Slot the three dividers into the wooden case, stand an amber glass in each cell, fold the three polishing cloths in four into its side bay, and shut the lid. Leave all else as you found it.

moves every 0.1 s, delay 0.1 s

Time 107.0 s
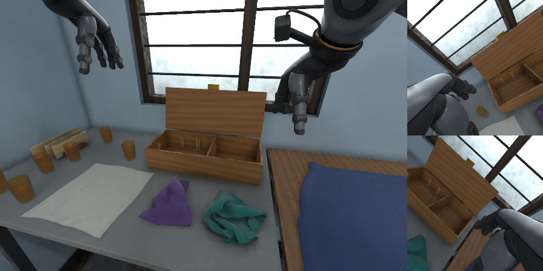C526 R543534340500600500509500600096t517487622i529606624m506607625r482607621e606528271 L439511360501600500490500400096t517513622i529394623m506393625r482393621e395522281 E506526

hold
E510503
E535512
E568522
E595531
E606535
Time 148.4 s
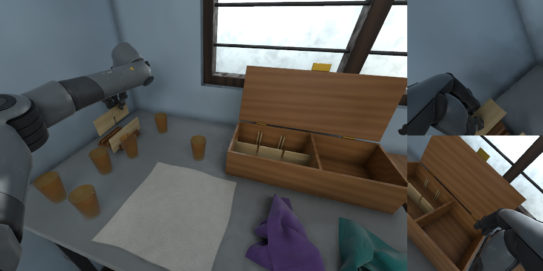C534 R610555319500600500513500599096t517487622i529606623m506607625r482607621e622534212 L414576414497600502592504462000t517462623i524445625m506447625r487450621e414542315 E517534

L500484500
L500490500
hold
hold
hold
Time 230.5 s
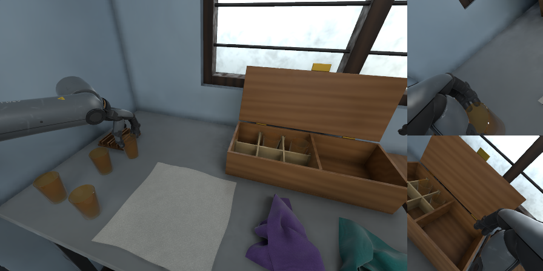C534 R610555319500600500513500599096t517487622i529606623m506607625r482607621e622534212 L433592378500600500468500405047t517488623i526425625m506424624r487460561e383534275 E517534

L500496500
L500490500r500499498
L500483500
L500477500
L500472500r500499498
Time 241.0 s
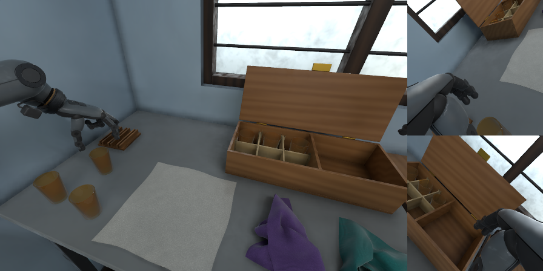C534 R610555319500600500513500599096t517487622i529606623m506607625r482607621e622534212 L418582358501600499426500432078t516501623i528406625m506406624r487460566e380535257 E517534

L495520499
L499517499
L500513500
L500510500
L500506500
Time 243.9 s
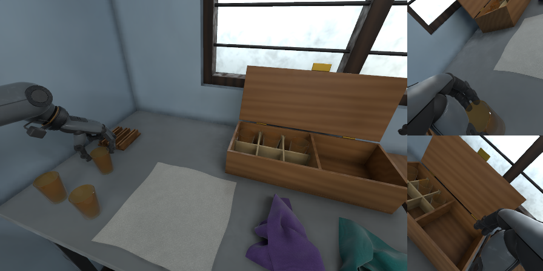C534 R610555319500600500513500599096t517487622i529606623m506607625r482607621e622534212 L417592358500600500426500433047t517486623i526421624m506423624r487459561e380535257 E517534

L500496500r500499497
L500490500
L500484500
L500478500r500499498
L500472500
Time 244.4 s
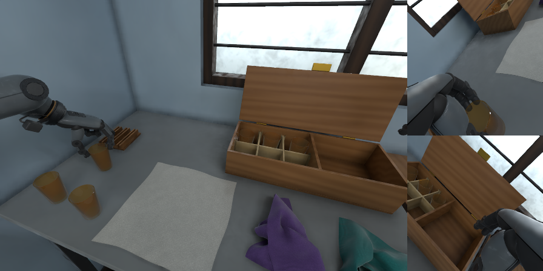C534 R610555319500600500513500599096t517487622i529606623m506607625r482607621e622534212 L417585358500600500426500433047t517486623i526421624m506423624r487458557e380535257 E517534

L501467500
L504465500
L509466501
L518472501500502500500
L529480501500504500500
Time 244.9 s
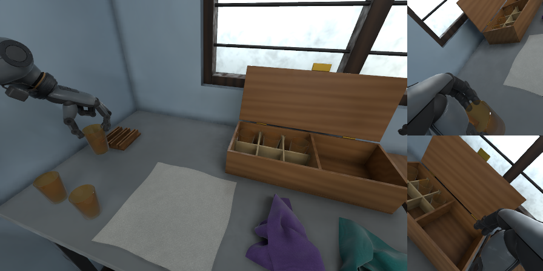C534 R610555319500600500513500599096t517487622i529606623m506607625r482607621e622534212 L421568358500600500425500433047t517486623i526421624m506423624r486458556e380534259 E517534

L539489501500506500500
L545494501500506499500
L548497501500506499500
L549498500500506500500
L548498500500506500500
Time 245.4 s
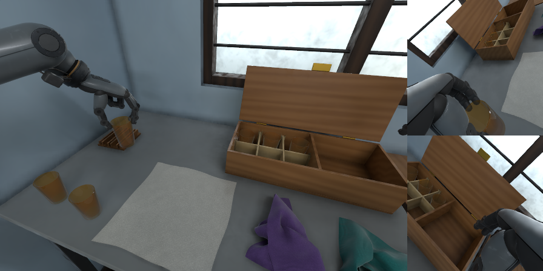C534 R610555319500600500513500599096t517487622i529606623m506607625r482607621e622534212 L446564359500600500418500442047t517486623i526421624m506423624r486458556e383532270 E517534

L548498501500506500500
L549498501500507500500
L549498501500507499500
L548498501500506499500e517493528
L548497501501506500500
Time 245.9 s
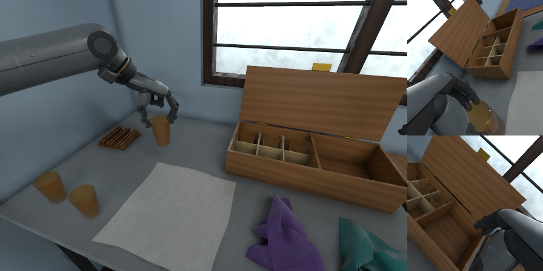C534 R610555319500600500513500599096t517487622i529606623m506607625r482607621e622534212 L473563359500600499412499453047t517486623i526421624m506423624r486458556e390529286 E517534

L549497500501506500500
L549498500500506499500
L548498501500506499500
L548498501500506500500e529494526
L548498501501506500500e531493524
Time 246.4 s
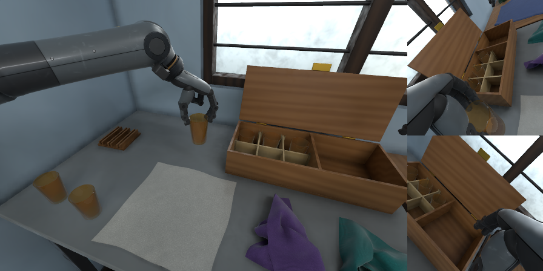C534 R610555319500600500513500599096t517487622i529606623m506607625r482607621e622534212 L500562360499600499407499464047t517486623i526421624m506423624r486458556e404526302 E517534

L548497501501506499500e533495523
L548497500500506499500e535497522
L548498500500506500500e537498520
L547499500501506500500e538499518
L545500499501506499500e537500515
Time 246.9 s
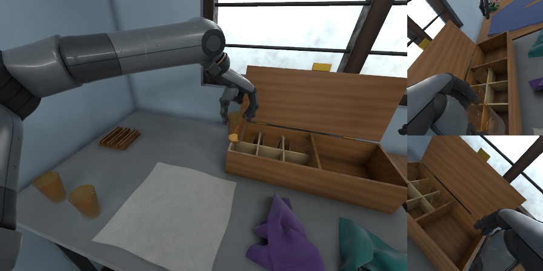C534 R610555319500600500513500599096t517487622i529606623m506607625r482607621e622534212 L527561360499600499403499475047t517486623i526421624m506423624r486458556e425525314 E517534

L541501498500506499500e534501511
L536503496500505499500e531501508
L531504495501504499500
L525505494501503500500
L520505494500503500500
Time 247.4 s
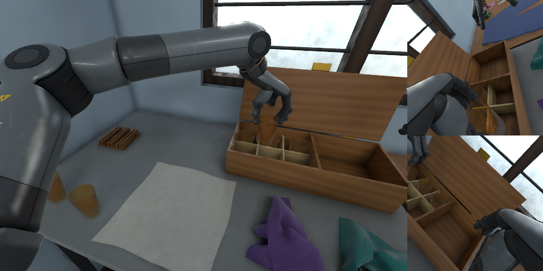C534 R610555319500600500513500599096t517487622i529606623m506607625r482607621e622534212 L546563358500600500401500484047t517486623i526421624m506423624r486458556e441525319 E517534

L515504496
L510502497
L504500499
L501500500501501499500
hold
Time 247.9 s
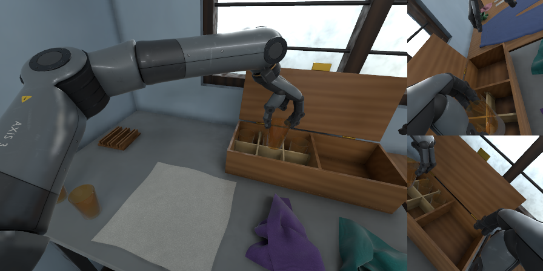C534 R610555319500600500513500599096t517487622i529606623m506607625r482607621e622534212 L551564357500600500401500486047t517486623i526421624m506423624r486458556e445526320 E517534

L499499500500500500500
L499503499
L500511499
L499517499
L499521499e497504502
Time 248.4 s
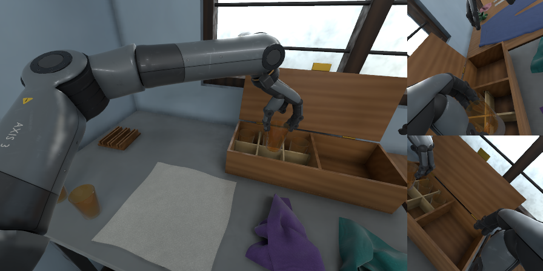C534 R610555319500600500513500599096t517487622i529606623m506607625r482607621e622534212 L551569356500600500401500486047t517486623i526421624m506423624r486458556e444528320 E517534

L499523499e498504502
L499523499
L499523499
L500521499
L500519499
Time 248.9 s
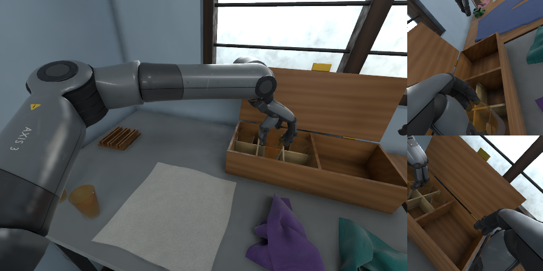C534 R610555319500600500513500599096t517487622i529606623m506607625r482607621e622534212 L550582356500600500401500486047t517486623i526421624m506423624r486458556e443532321 E517534

L500516500
L500513500
L500509500
L500506499
L500504499
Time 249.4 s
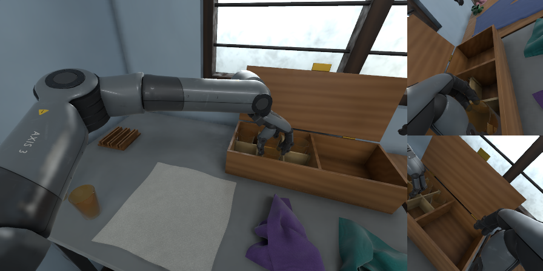C534 R610555319500600500513500599096t517487622i529606623m506607625r482607621e622534212 L550588356500600500401500486047t517486623i526421624m506423624r486458556e443534322 E517534

L499503500
L499503500
Le501496499
hold
hold
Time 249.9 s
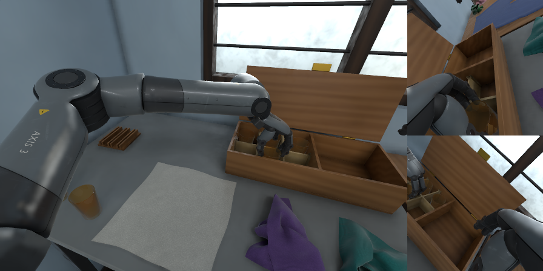C534 R610555319500600500513500599096t517487622i529606623m506607625r482607621e622534212 L550590356500600500401500486047t517486623i526421624m506423624r486458556e443534322 E517534

Lt500488498i500506499m500506499
Lt500496500i500502500m500502500
Lt500501500i500499500m500499500
Lt500501500i500499500m500499500
Lt500502500i500498500m500498500
Lt500502500i500498500m500498500
Li500497500m500498500
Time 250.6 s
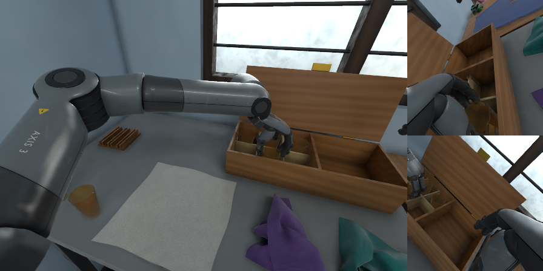C534 R610555319500600500513500599096t517487622i529606623m506607625r482607621e622534212 L550590356500600500401500486054t516489623i527418624m506419624r486458556e443534322 E517534

L500500500i500499500m500498500r500501502
Lm500498500r500501505
Lt501500500r500501505
Lr500501506
Lr500501505
Lr500501505
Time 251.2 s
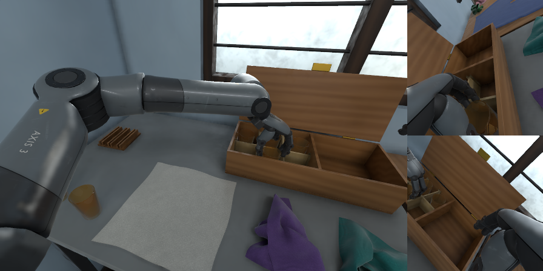C534 R610555319500600500513500599096t517487622i529606623m506607625r482607621e622534212 L550590356500600500401500486055t517489623i527418624m506418624r487460564e443534322 E517534

Lr500500503
hold
hold
L500497500
L500495500
L500492500
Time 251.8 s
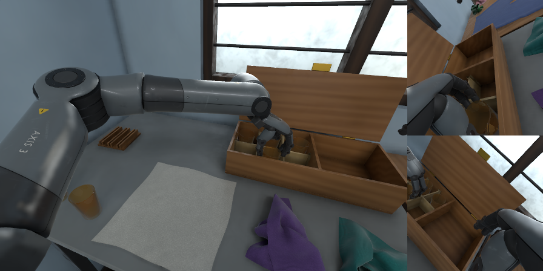C534 R610555319500600500513500599096t517487622i529606623m506607625r482607621e622534212 L550589356500600500401500486055t517489623i527418624m506418624r487460567e443534322 E517534

L499489500
L497486500
L494484499t500501500i500499500m500499500
L488482499
L481482498t500502500i500497500m500497500
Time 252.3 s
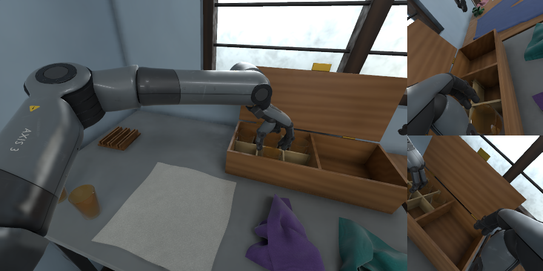C534 R610555319500600500513500599096t517487622i529606623m506607625r482607621e622534212 L547581356500600500401500486056t517489623i527417624m506417624r487460567e440531321 E517534

L473484497i500498500m500498500
L467485497t500502500i500498500m500498500
L461487495t500503500i500498500m500498500e467494488
L458490494499501500500e464495485
L457493491499504500500i500498500m500498500e464499484
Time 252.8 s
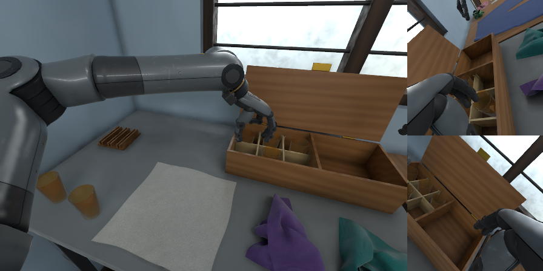C534 R610555319500600500513500599096t517487622i529606623m506607625r482607621e622534212 L528573354501600500401501486062t517493623i527414625m506414624r487460567e423528315 E517534

L455495490499506501500t500502500i500498500m500498500e464501482
L454497489499506501500t500502500i500498500m500498500
L454498487500506500500t500502500i500498500m500498500
L453499487500506500500t500502500i500498500
L452498487499506501500t500502500i500498500m500498500
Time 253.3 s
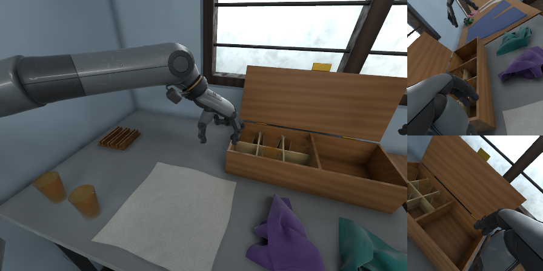C534 R610555319500600500513500599096t517487622i529606623m506607625r482607621e622534212 L503571347501600501400501497067t517495623i527411625m506411624r487460567e403530303 E517534

L453498487499506501500t500502500
L454498488499506500500t500502500i500498500m500498500
L453498488499506500500t500502500m500498500
L453499487499506501500t500502500i500498500m500498500
L453499487499506501500t500502500
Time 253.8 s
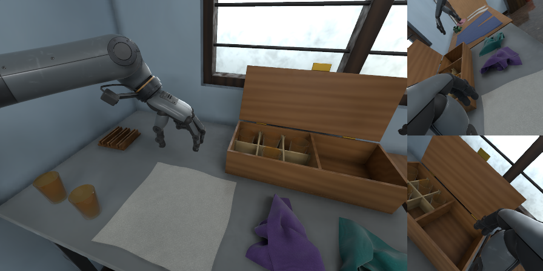C534 R610555319500600500513500599096t517487622i529606623m506607625r482607621e622534212 L477571340500600500400500508072t517498623i528409625m506409624r487460567e389531285 E517534

L453498487499506500500t500502500i500498500m500498500
L453498487499506500500
L454500487499506501500t500502500i500498500m500498500
L455502487500506501500
L457504485500505500500e493504472
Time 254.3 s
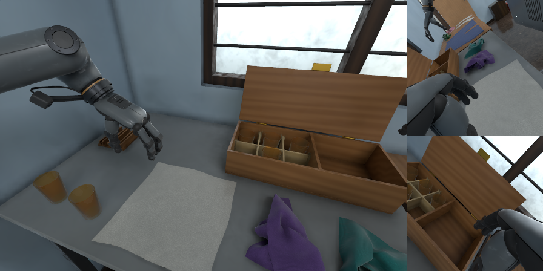C534 R610555319500600500513500599096t517487622i529606623m506607625r482607621e622534212 L452571333500600500402500519077t516500623i528406625m506406624r487460567e382531267 E517534

L459506483499504500500
L462509483499503500500
L464513483499502501500
L468515483500502501500
L475517486500502500500
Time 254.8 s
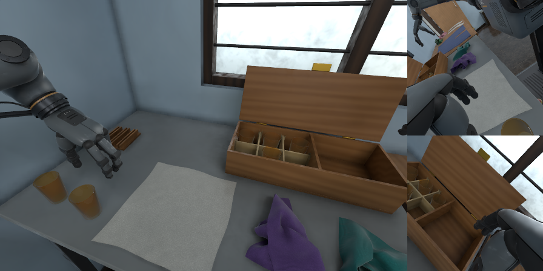C534 R610555319500600500513500599096t517487622i529606623m506607625r482607621e622534212 L431577323500600500403500524078t516501623i528406625m506406624r487460567e380534250 E517534

L481520489
L488522493
L494522497
L497519499
L499515500
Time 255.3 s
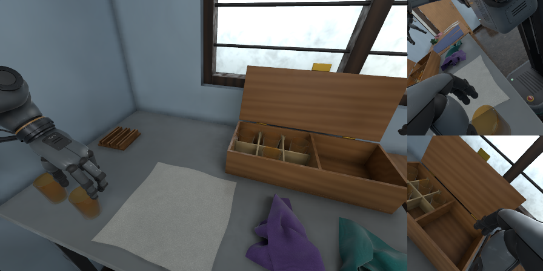C534 R610555319500600500513500599096t517487622i529606623m506607625r482607621e622534212 L425588320501600500403501525078t516501623i528406625m506406624r487460567e380533246 E517534

L500511500
L500508499
hold
hold
hold
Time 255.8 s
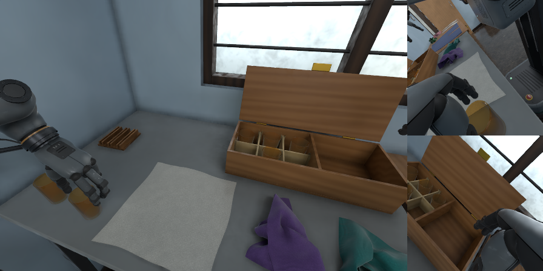C534 R610555319500600500513500599096t517487622i529606623m506607625r482607621e622534212 L425591320500600500403500525078t516501623i528406625m506406624r487460567e380533246 E517534

hold
Lt500497500i500503500m500503500
Lt500494500i500505500m500505500
Li500505500m500505500
Lt500495500i499505500m500505500
Lt500495500i499505500m500505500
Lt500495500i499505500m500505500
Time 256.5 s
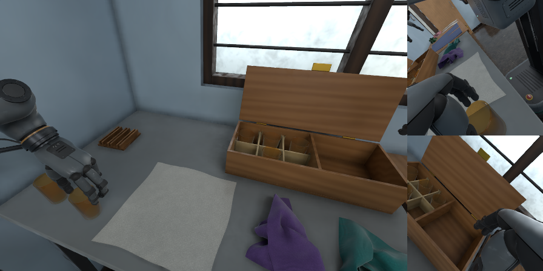C534 R610555319500600500513500599096t517487622i529606623m506607625r482607621e622534212 L425591320500600500403500525064t517494623i527413625m506413624r487460567e380533246 E517534

Lt500495500i500505500m500505500
Lt500495500i500505500m500505500
Lt500496500i500505500m500505500
Lt500496500i500505500m500505500
Lt500496500i500501500m500505500
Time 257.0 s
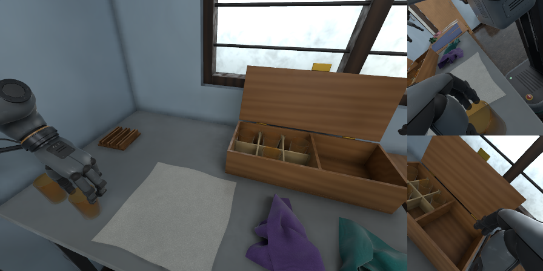C534 R610555319500600500513500599096t517487622i529606623m506607625r482607621e622534212 L425591320500600500403500525051t517488623i527420625m506421624r487460567e380533246 E517534

Lt500501500m500505500
Lt501500500m500500501
Lt501493500i500504500m500502500r500500499
Lt501486499i499507500m500504499r500500497
Lt501482498i499508499m500507498
Lt501484498r500500497
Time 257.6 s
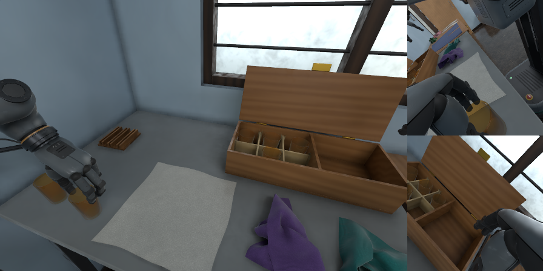C534 R610555319500600500513500599096t517487622i529606623m506607625r482607621e622534212 L425591320500600500403500525048t517486624i526421625m506423625r487460564e380533246 E517534

Lt501483498i499510499m500509498r500500497
Lr500500497
Lm500508498r500500497
Lr500500497
L500499500
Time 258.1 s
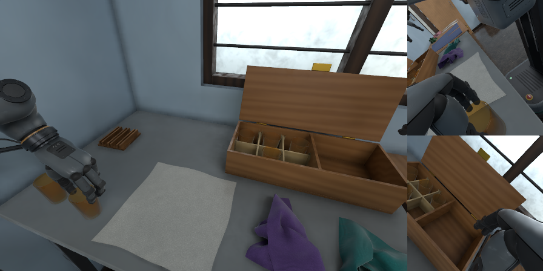C534 R610555319500600500513500599096t517487622i529606623m506607625r482607621e622534212 L425591320500600500403500525047t516486624i526421625m506424625r487460560e380533246 E517534

L500494500r500499498
L500487501
L500480500
L500475500r500499499
L501469500
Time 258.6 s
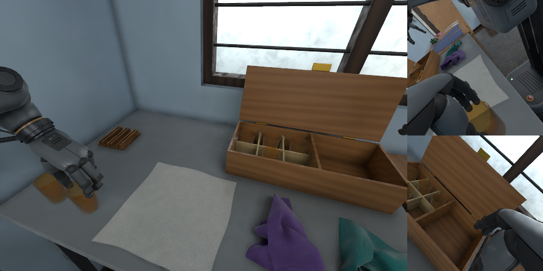C534 R610555319500600500513500599096t517487622i529606623m506607625r482607621e622534212 L425583320500600500403500525047t516486624i526421625m506424625r487458558e380533245 E517534

L502464502e498505505
L505465504e498503510
L509469508500498500500
L517477513500492500500
L524484518500486500500
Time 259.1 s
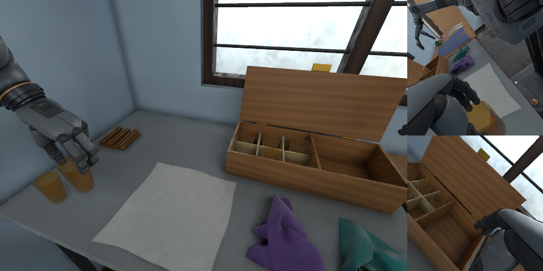C534 R610555319500600500513500599096t517487622i529606623m506607625r482607621e622534212 L430566323500600500402500520047t516486624i526421625m506424625r487458557e380534250 E517534

L529491521499483500500
L532495523500483500500
L532497524501484500500
L532497524501483500500
L533496524500483500500
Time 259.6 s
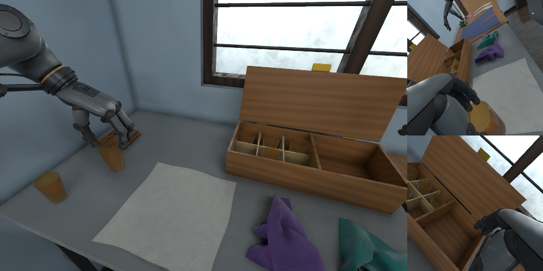C534 R610555319500600500513500599096t517487622i529606623m506607625r482607621e622534212 L447563336500600499401500488047t516486624i526421625m506424625r487458557e381532261 E517534

L534496523500483500500
L535497521501483500500
L536498517501483500500
L537499512501484500500
L539499509501484500500
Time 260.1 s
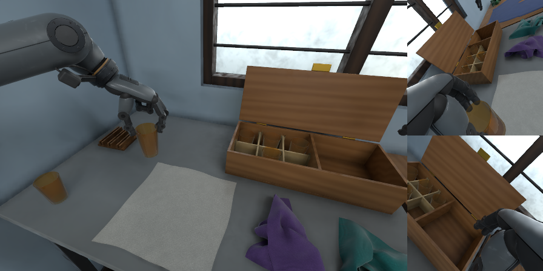C534 R610555319500600500513500599096t517487622i529606623m506607625r482607621e622534212 L466561346500600499409499458047t516486624i526421625m506424625r487458557e384531274 E517534

L541499506501483500500
L541500504501483500500
L541500504501483500500
L541500504501483500500
L541500504501483500500e524498533
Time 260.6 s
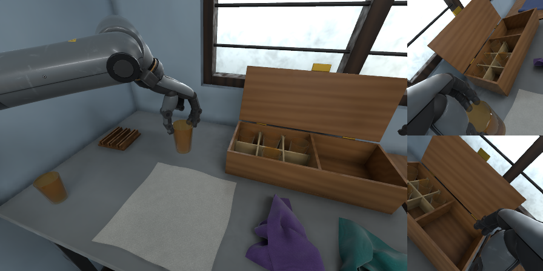C534 R610555319500600500513500599096t517487622i529606623m506607625r482607621e622534212 L489561349500600499428499431047t516486624i526421625m506424625r487458557e393531292 E517534

L541500504501484500500e528496532
L541500504501484500500e533496533
L540500504501483500500e535497531
L541499504501483500500e540496529
L541499504500483500500e544495526
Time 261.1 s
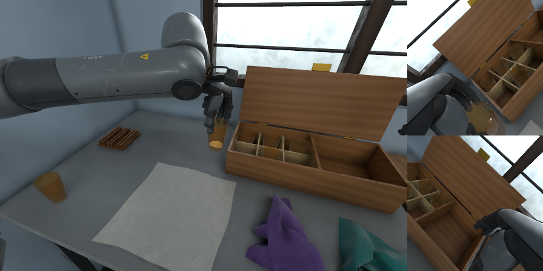C534 R610555319500600500513500599096t517487622i529606623m506607625r482607621e622534212 L512561352500600500453500412047t516486624i526421625m506424625r487458557e412529309 E517534

L541500504500483500500e546493522
L541500503501484500500
L540499503501484500500
L540499504501483499500
L540499504501483499500
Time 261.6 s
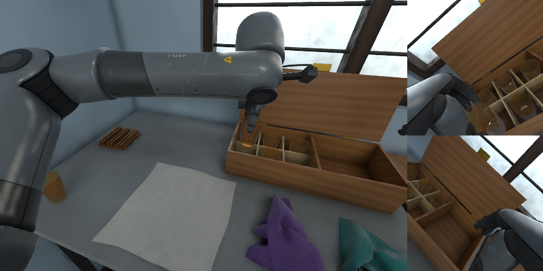C534 R610555319500600500513500599096t517487622i529606623m506607625r482607621e622534212 L534561354500600499484499401047t516486624i526421625m506424625r487458557e439526319 E517534

L541500504501484500500e554494500
L540500503501484500500e554494495
L538501501501484500500
L535502498501485500500
L532504496500487499500
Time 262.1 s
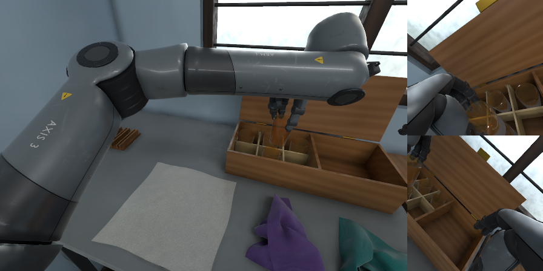C534 R610555319500600500513500599096t517487622i529606623m506607625r482607621e622534212 L556562355499600500515500401047t516486624i526421625m506424625r487458557e469524316 E517534

L527505495501489499500
L522505495501490500500
L518504495500492500500
L514503496500495500500
L507502498501498499500
